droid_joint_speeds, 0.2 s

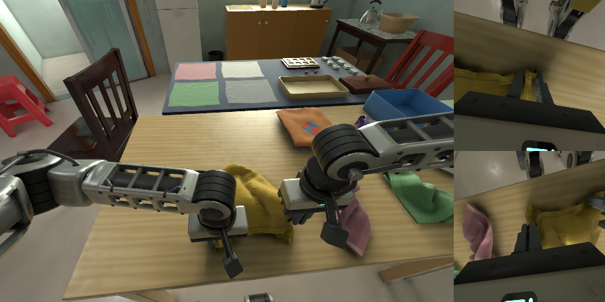R joints 91 57 -106 140 -102 80 -95, 275 -181 847, 0 0 -100, 1 100 0, 4. L joints 66 15 -95 117 64 -90 102, 269 -7 777, 0 -1 -100, 1 100 -1, 25. Torso joints 359. Base. Head -6 46. Camera 120 -8 1234, 69 -7 -72, -10 -99 0

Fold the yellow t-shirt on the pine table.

[0.00, 0.00, 0.00, 0.00, 0.00, 0.00, 0.00, 0.95, 0.00, 0.00, 0.00, 0.00, -0.01, 0.00, 0.00, 0.80, 0.000, 0.000, 0.000, 0.00, 0.00, 0.00]
